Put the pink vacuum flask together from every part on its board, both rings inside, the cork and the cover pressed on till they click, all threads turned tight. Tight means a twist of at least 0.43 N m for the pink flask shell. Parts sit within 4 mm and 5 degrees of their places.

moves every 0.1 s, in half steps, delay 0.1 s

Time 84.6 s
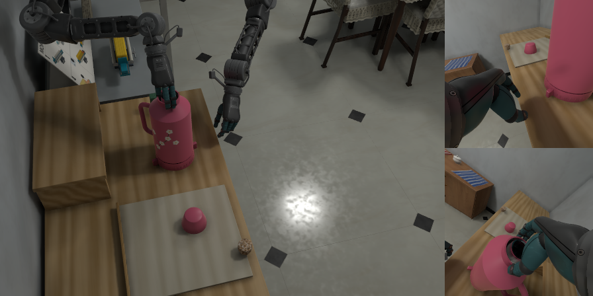C549 R450744515501600500516500401062t514508624i524585625m506585625r490543556e354703553 L488802535460591489474500596022t515479625i515428625m506457574r490460566e529739649

R497512502499536503500
hold
hold
Rt504532495i498485499m500485498
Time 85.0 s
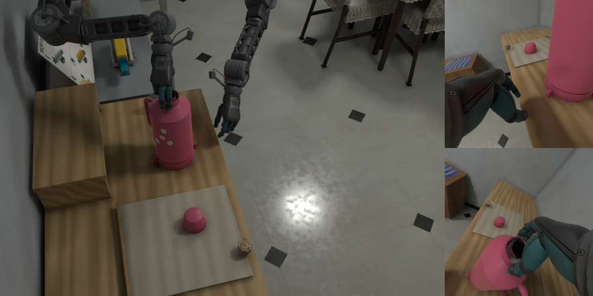C549 R450744515500600500495500400062t514508624i524585625m506585625r490543556e361705553 L488802535460591489474500596022t515479625i515428625m506457574r490460566e529739649

Rt501513500i499494500m500494500
R498512501500502500500t500499500i500501500m500501500
Rt500497500i500503500m500503500
Rt500496500i500505500m500505500
R498506501t501489500i500512500m500512500r500498504
Rt501491500r500499505
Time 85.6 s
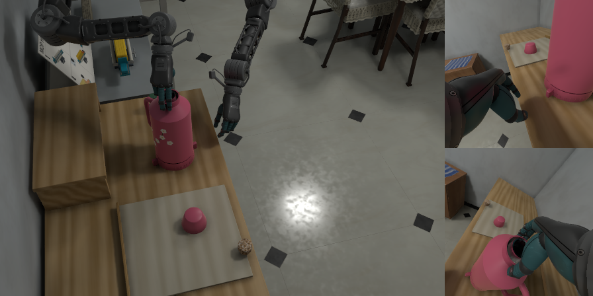C549 R450745515500600500494500400070t514504624i524589626m506589625r490543556e361705553 L488802536460591489474500596022t515479625i515428625m506457574r490460566e529739649

Rt501496500i500504500m501504500r500499505
Rt500501500r500499505
R500496500t500502500r500499505
R502492499500498500500m500499500r500499504
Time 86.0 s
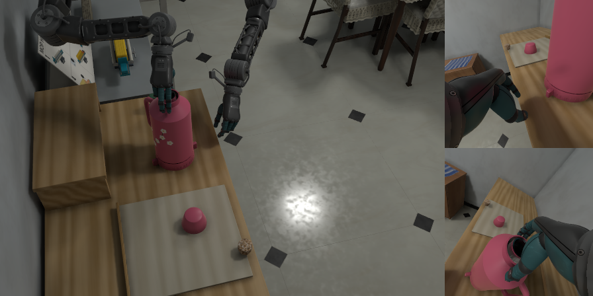C549 R450745515500600500494500400084t515497624i524596626m506596625r490542562e361705553 L488802535460591489474500596022t515479625i515428625m506457574r490460566e529739649

R502492499500480500500t500501500i500499500
R500498500500460500500r500499501
R499500498500434500500
R499502498500414500500e431478502
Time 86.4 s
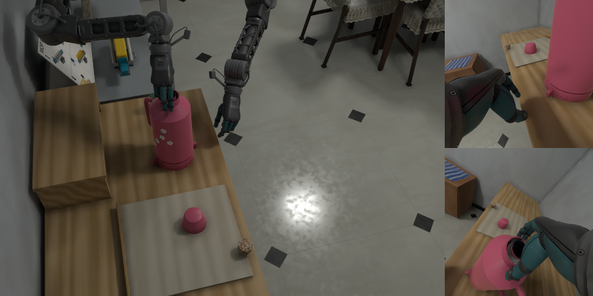C549 R450744515500600500515500401081t515498624i524595626m506595625r490540566e355704553 L488802535460591489474500596022t515479625i515428625m506457574r490460566e529739649

R499500498500404500500
R500498500502402499500
R500498500502408499500e464470498
R502498499501416497500e477448488
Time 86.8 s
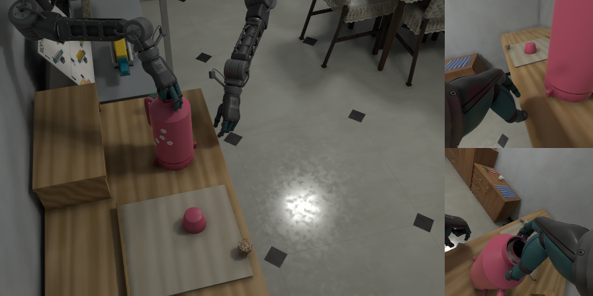C549 R450744515499600500576501434081t515498624i524595626m506595625r490540566e344698554 L488802536460591489474500596022t515479625i515428625m506457574r490460566e529739649

R501498497501420497500e497448483
R500496496500422500500
R501498497502420499500
R503500501502416499500
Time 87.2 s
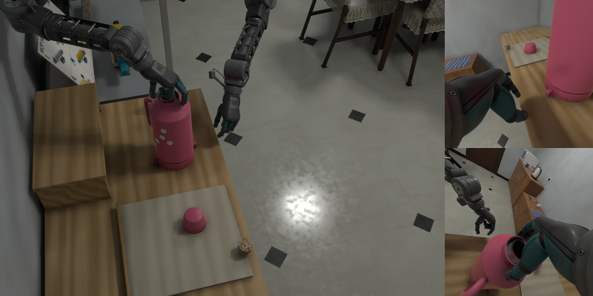C549 R450744515499600500599501488081t515498624i524595626m506595625r490540566e346692551 L488802535460591489474500596022t515479625i515428625m506457574r490460566e529739649

R501500502500412500500
R500498500500408500500e576496487
R502498499500404500500
R502498499498400501500
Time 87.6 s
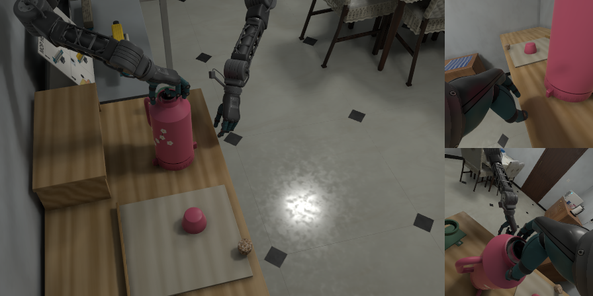C549 R450744515500600500585500552081t515499624i524595626m506595625r490540566e361692548 L488802536460591489474500596022t515479625i515428625m506457574r490460566e529739649

R501500502498400501500
R501500502498416501500
R500500500499436503500
R500500500499462503500
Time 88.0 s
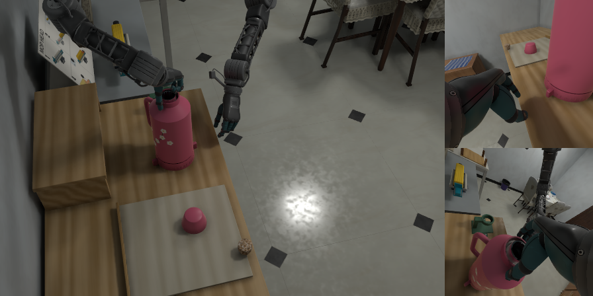C549 R450744515501600500535499594081t515499624i524595626m506595625r490540566e382688549 L488802535460591489474500596022t515479625i515428625m506457574r490460566e529739649

hold
hold
Rt500502500i500499500m500498500
R500500500t500512500i500489500m500488500
